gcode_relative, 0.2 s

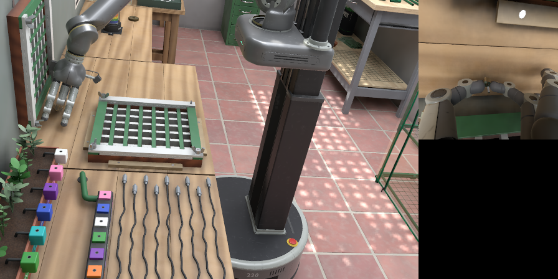R 752 82 799, 27 11 -96, -3 99 10, 9, tips 0 -19 158, 30 113 166, 0 13 160, -30 112 167. Base. Camera 484 1468 1600, -16 -83 -54, -99 10 13

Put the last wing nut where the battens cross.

G91 G1 X0.6 Y-0.4 Z0.8 A0.0 B0.0 C0.0 S0.0
M100 (index) 0.0 -2.5 2.1
